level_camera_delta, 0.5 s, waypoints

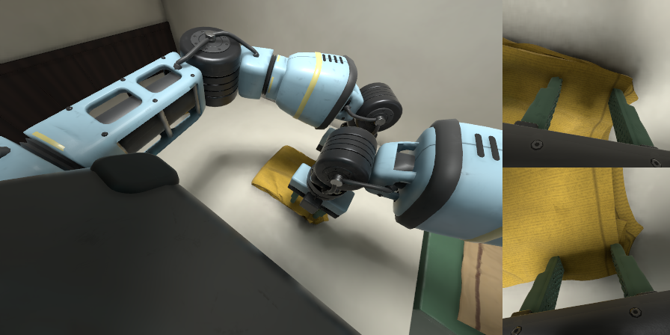R 137 395 177, 0 100 9, 79 6 -61, 54. L 218 394 279, -7 100 -1, 78 5 -62, 53. Base. Head 38 53. Camera 427, 0 80 60, 100 0 0

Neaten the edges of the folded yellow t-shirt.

R500508501500500500500 L499508500 B500500500
